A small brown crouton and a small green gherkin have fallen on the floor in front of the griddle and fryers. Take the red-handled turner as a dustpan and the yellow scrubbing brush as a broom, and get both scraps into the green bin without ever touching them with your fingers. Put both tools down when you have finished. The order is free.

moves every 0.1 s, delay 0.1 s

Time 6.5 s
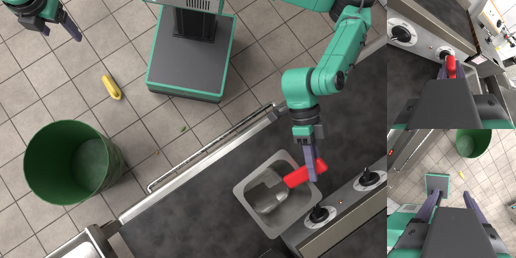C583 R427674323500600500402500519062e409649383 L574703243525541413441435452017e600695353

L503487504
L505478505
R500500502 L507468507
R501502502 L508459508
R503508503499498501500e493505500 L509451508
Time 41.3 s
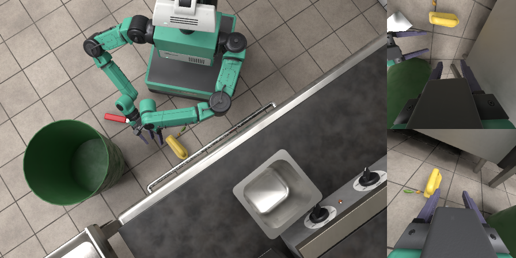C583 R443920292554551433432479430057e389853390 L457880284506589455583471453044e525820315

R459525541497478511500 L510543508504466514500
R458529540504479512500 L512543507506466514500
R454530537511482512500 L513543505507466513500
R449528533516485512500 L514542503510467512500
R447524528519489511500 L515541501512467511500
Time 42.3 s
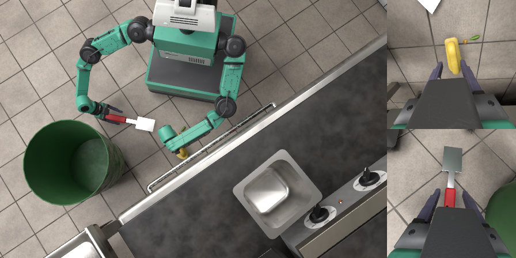C583 R397942322557581486479498402057e387846381 L471924287502600496580501561044e533846318

R497500500 L504505499503495501500
hold
R500499500
hold
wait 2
L499499499
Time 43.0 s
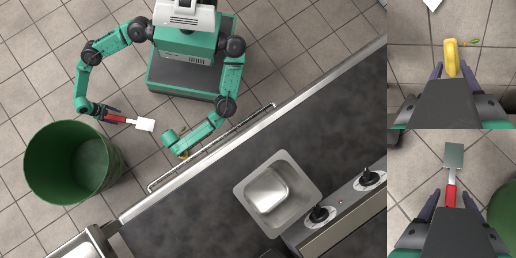C583 R396942322556582489479501402057e388847379 L472926286501600500575499566044e533848319

hold
hold
hold
R502501500 L500503500
R503504500 L500507500
R506508499 L501513500500500501500
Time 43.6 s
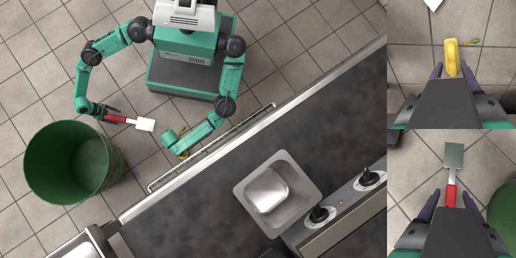C583 R396943322556582489479501402057e388847378 L471927286501600500575499566044e532848319

R508511498 L501518499
R509514498 L501524499
R510516499499500500500 L500527499499500500500
R509515499 L500526500
R508513499 L501521499499501501500
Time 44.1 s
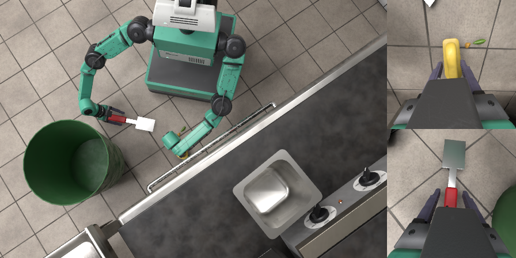C583 R400950322556582488480500402057e391852376 L472938285500600501575500566044e528852322

R506509499 L501516499
R504506499500500501500 L501511500
L500506500
R501502499 L500503500
L500502500
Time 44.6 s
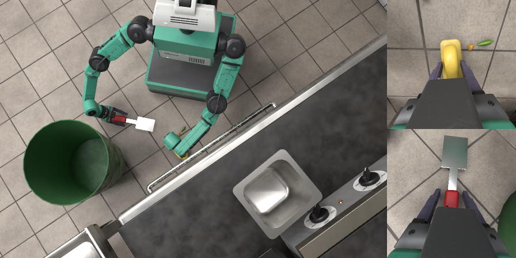C583 R403954321556582488480500402057e394855375 L472946285499600500576500565045e524855325

hold
L500502500
hold
R501502499500500500460 L500502500499500500460
R501502499500500500460 L500502500499500500460
R502502500500500501460 L500502500500500501464
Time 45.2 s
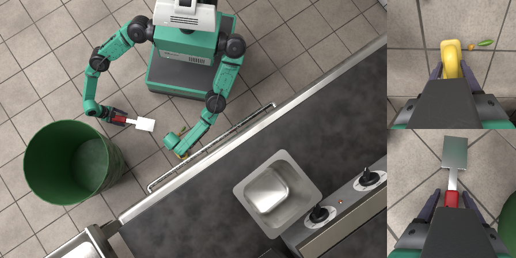C583 R403954321556582488480500402048e395855374 L472946285500600500576500565036e523854325

R502502501500500501490
R502502501500500500490
R502499501500500500490 L501498500
R502495501 L501493501
R502489500 L503486502500501501500
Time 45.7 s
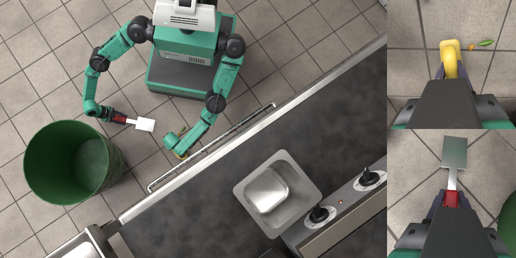C583 R403954321556582488479500402035e394855375 L472946285500600500576500565025e523855325

R502482499500500501500 L507481505500504500500
R506481499500501503500 L514481512500509500500
R511482499501501505500 L522483519500513500500
R518484498502502507500 L531489526501518500500
R522488497502503508500 L537496531501523499500
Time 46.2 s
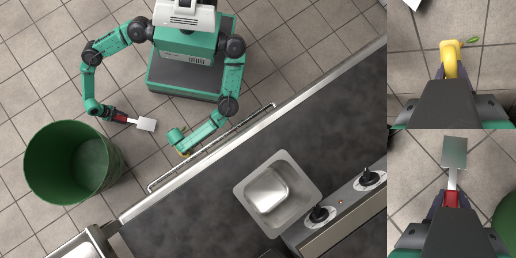C583 R406947321552585488478500402035e388846379 L478938290499600499583502555025e539853321

R522493496502503508500 L540499532501525499500
R520498497502502507500 L538501531501524500500
R515503498502502505500 L532506527501520500500
R509507498501501504500 L524511520501516499500
R505508500 L511514513500511500500
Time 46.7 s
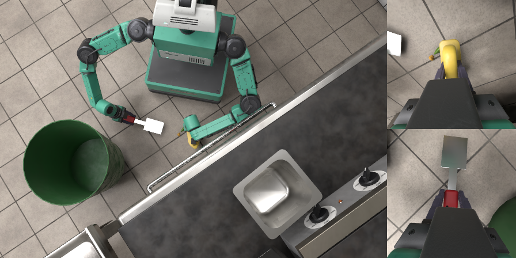C583 R416945319539591489473500404035e386841378 L497938306499600499599501517025e562851324

R501507500 L499515508500506500500
R501505500 L488512503
R500502500 L481508501
R499501500500501502500 L477503500
L476500499500501500500
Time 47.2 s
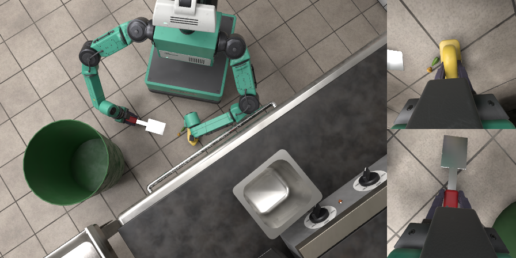C583 R418948319539592489474500404035e387843377 L495945310500600500600500506025e559854324

L476499499500504500500
L477498499499507501500
L478498499499509501500
L479499499500511501500
L481499499500511500500
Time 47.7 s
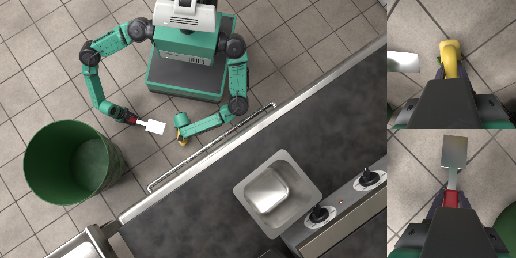C583 R418948319538592489473500404035e387843377 L483946309500600500600500496025e547856323

L484499499499510500500
L489499500499508500500
L493499500500505501500
L497499500500502501500
hold
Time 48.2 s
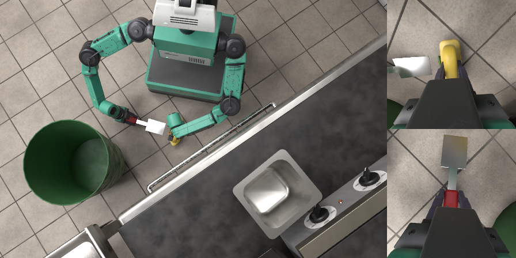C583 R418948319538592489473500404035e387843377 L475946309500600500598500480025e540856323

hold
L498499501
L496499501
L493499502
L490499503
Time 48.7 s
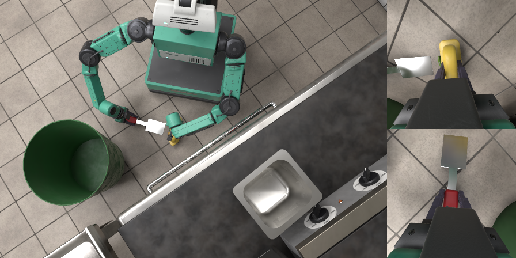C583 R418948319538592489473500404035e387843377 L474946309499600500598501480025e539857323

L487498504499500500500
L486498504
L485497504
L485496504500500500500
L481495506
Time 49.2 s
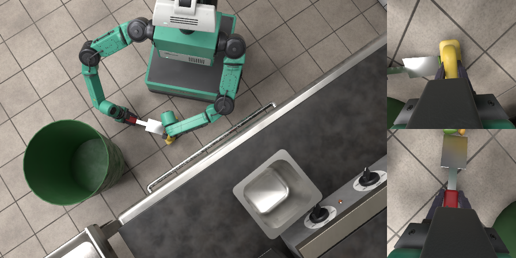C583 R417948319538592489473500404036e387843377 L468945311501600499598499480025e533857324

R503500499500500500500 L480496507
L485497504
L486496504
L489496503
L495496501
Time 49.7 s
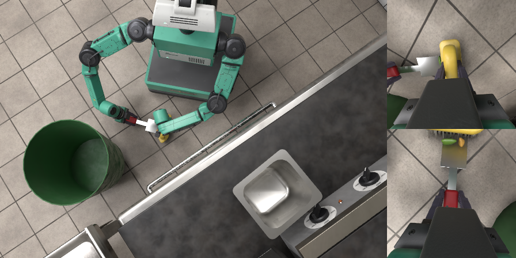C583 R417949319538592489473500404035e387843376 L459944314500600500598500480025e525857326

L503495499
L512494496
L520494492
R500498500500500500500 L526495488
R500495500500500498500 L526499487
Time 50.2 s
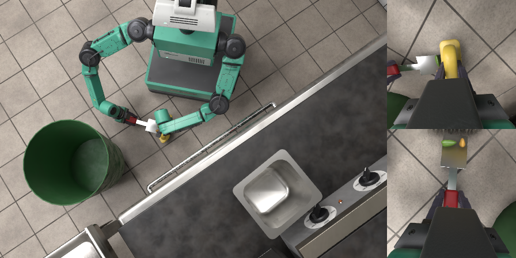C583 R418949319538592489473500404035e387843376 L462942312500600500598500480025e529856324

R500493500499500497500 L523503488
R501491501498500495500 L517507491
R501489501498500492500 L511509494
R500486500498500491500 L506508497
R499484500497500492500 L502505499
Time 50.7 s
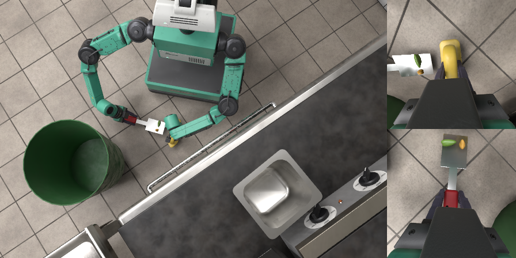C583 R418945319545588487473500404035e387843379 L473944307500600500598500480025e538856323

R498482501497500494500 L500503500
R495482501498500495500
R494482502
R493484502500500499500 L500499500
R494487502
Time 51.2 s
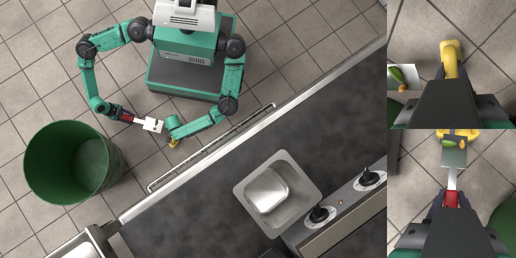C583 R416936319555582484473499404035e385840384 L474946306500600500598500480025e537856323

R497491501
R498495500
R499498500
hold
hold
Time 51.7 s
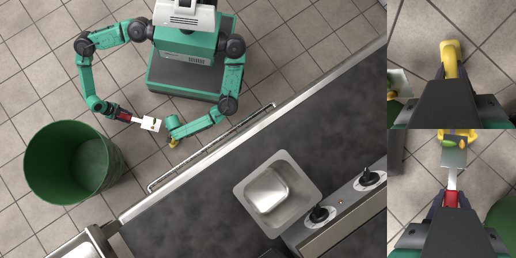C583 R414933320555582485473500404035e384838385 L473946306500600500598500480025e537856323

L500500500500500500525
hold
hold
hold
hold
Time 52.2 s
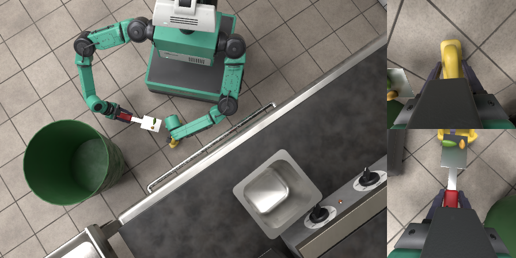C583 R414933320555582484473500404035e384838385 L473946306500600500598500480050e537856323

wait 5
R500497500 L500498500
R500494500e500496500 L500495500e499495500
R500490500e500492500 L500491500e499491500
R500487500e500489499 L500488500e499488501
R500485500e500486499 L500485500e499486501
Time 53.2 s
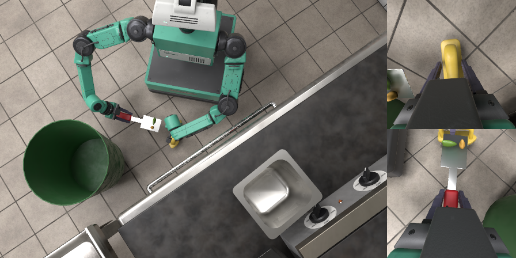C583 R414930320555582484473500404035e384836386 L473944306500600500598500480050e537854323

R500482500e500483499 L500482500e499483500
R500479500e500481500 L500479500e500481500
R500475500e500478501 L500476500e500479500
R500473501e499476501 L500474500e501477499
R500474501e499477501 L501474500e501478499
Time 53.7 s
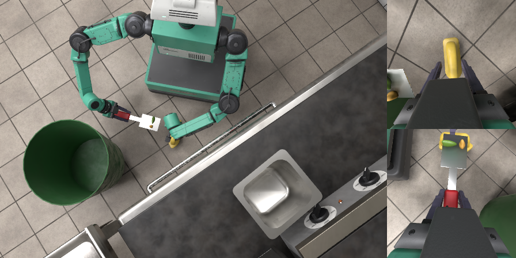C583 R414919320555582484473500404035e384826386 L473933306500600500598500480050e537845323

R500477500500500499500e500479500 L501477500e500479500
R501478500e500480499 L500478500e499479500
R501478500e500480500 L500479501e499480500
R500478501e500480501 L500479500e499480500
R500479501e500480500 L500480500e498480501
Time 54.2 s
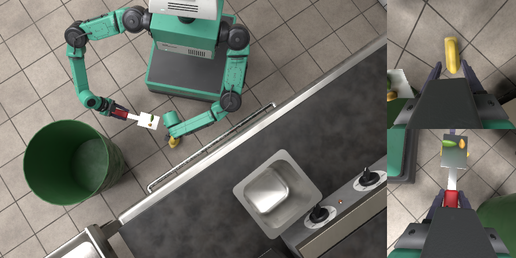C583 R414907320555582485473500404035e383814386 L474920306500600500598500480050e538833323

R500477500e500478500 L500478500e499479500
R500478500e500479499 L500478500e499479500
R500478500e500479500 L501478500e499479500
R501479500e500480500 L500479501e499480501
R500477500e500479500 L500478501e499480500
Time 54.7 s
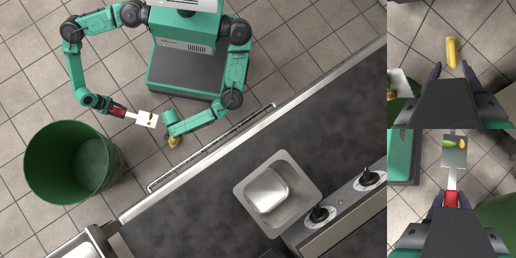C583 R414895320555582485473500404035e383803386 L473909306500600500598500480050e538821323

R500477500e500479500 L500479500e499480500
R500478500e500480500 L501479500e499480500
R501480501e500480499 L501480500e499480500
R501480500e500480499 L501480500e499480500
R500479500e500481500 L500480500e499481501
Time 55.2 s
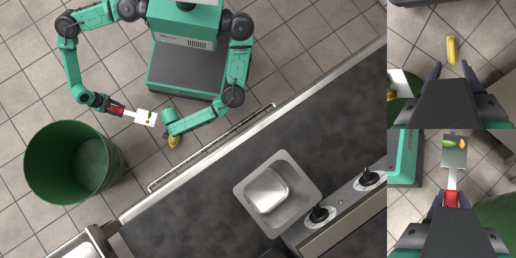C583 R414884320555582485473500404035e383791386 L474898306500600500598500480050e538810323

R500479501e500480500 L500479500e499481501
R500477501e500479500 L500478501e499479500
R500477500e500479500 L500478501e499479500
R500477500e500479500 L501478500e499479500
R501478500e500479499 L501479500e499479500
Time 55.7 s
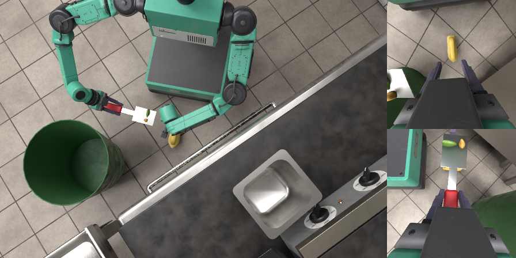C583 R414873320555582485473500404035e383780386 L473886306500600500598500480050e538799323

R501478500e500479500 L500478500e499479500
R501479500e500480500 L500479500e499480500
R500480501e500481500 L501480500e499481501
R500477500e500479500 L501478501e499480500
R500478500e500479500 L501479501e499480500
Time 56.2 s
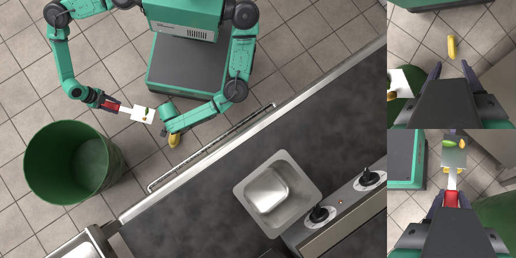C583 R414862320555582485473500404035e383769386 L473875306500600500598500480050e538787323

R500479500e500480500 L500480500e499480500
R501480501e500481500 L500480500e499481501
R501478501e500480500 L500478500e499480500
R501479501e500480500 L501479501e499480500
R500478500e500480500 L501479501e499480500
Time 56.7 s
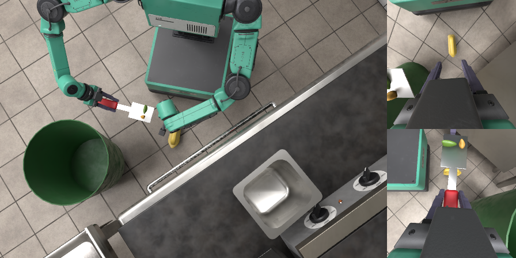C583 R414851320555582485473500404035e383758386 L473864306500600500598500480050e538776323

R500479500e500480499 L501480500e499480501
R500478500e500479499 L500479500e499480501
R501477500e500479500 L500478501e499479500
R501478501e500480500 L501478501e499479500
R500481501e501481499 L501481500e498480501
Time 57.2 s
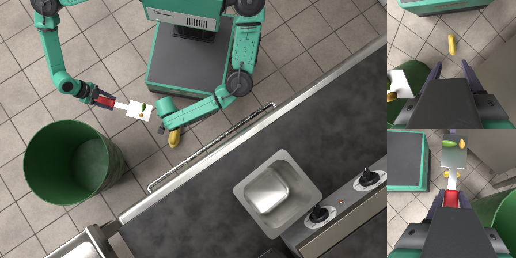C583 R414839320555582485473500404035e383747386 L473853306500600500598500480050e538765323

R500484500e501483497 L501485500e497483502
R501488500e501487498 L500488501e497487501
R501491500e500492499 L500491501e499492501
R501494500 L501495500e499496500
hold
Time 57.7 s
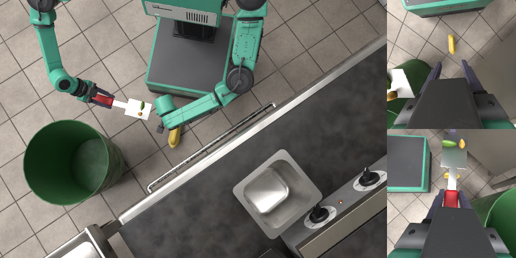C583 R414833320555582485473500404035e384739385 L473847306500600500598500480050e537757323

hold
R498498500500502500500 L501497499500503499500
R495497499500504501500 L503496497500506498500
R492497498500505501500 L504495495500509497500
R490497497500507500500 L505493493499512496500
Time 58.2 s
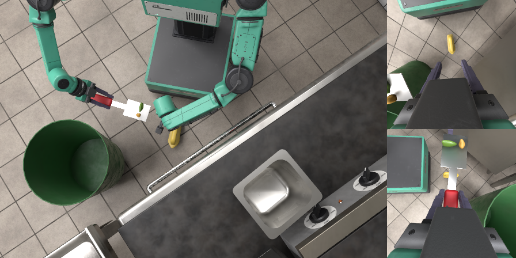C583 R413833319554582483469500405035e384738386 L474846305502600500596498474050e536756323

R486498496500510500500 L505489491499516495500
R482497494500512501500 L506485490500520493500
R478497493500514501500 L505480489500524491500
R474497493500515501500 L503476489499527490500
R471497493500517500500 L502472489499530490500
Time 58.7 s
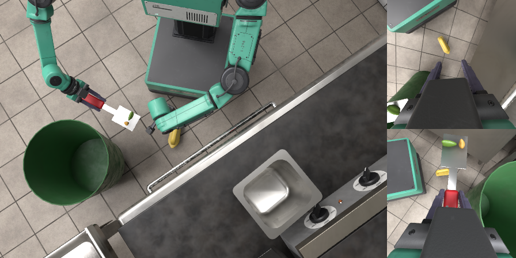C583 R403832316549582472450500414035e383737388 L476838300514599496579486441050e532751321

R470496493500518500500 L500468490499531489500
R470496494500517501500 L498463492498531489500
R469497495501517501500 L496460493497531489500
R469496496501517501500 L495458495496531489500
R468496497500517501500 L496456497496531488500
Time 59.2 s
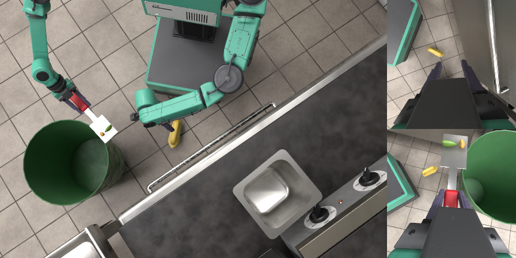C583 R386831312537583459425501434035e383736391 L475819295527594479529472409050e527740317

R468496498500516501500 L497455498495531488500
R469497498500516501500 L498455499494530489500
R470497499500515501500 L500456500493530489500
R472497501500514501500 L503457500492530489500
R476497501501512501500 L507459501490529489500
